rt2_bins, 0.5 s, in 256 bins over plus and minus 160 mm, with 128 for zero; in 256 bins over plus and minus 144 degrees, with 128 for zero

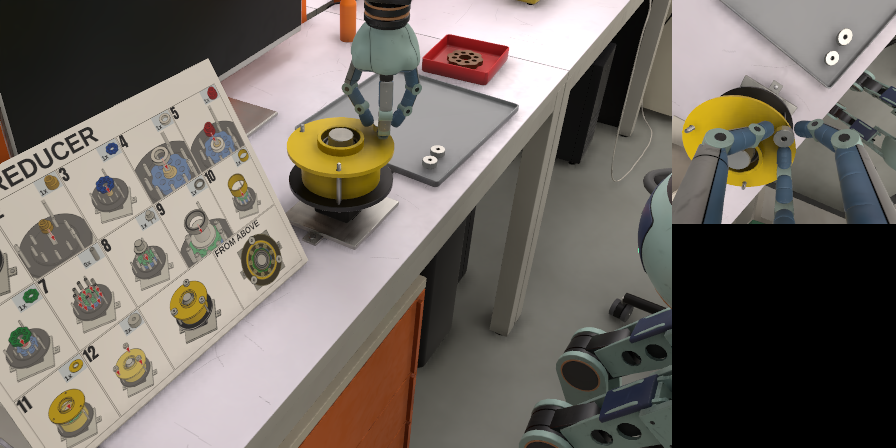R 423 120 141, 0 0 -100, -100 -4 0, 28, tips 0 -22 146, 19 11 146, -19 11 146. Base. Camera -3 918 657, 42 -67 -61, -85 -53 0

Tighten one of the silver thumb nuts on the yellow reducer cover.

0 128 128 128 128 128 118 219 128 131 128 125 126 128 131 126 128 128 128 128
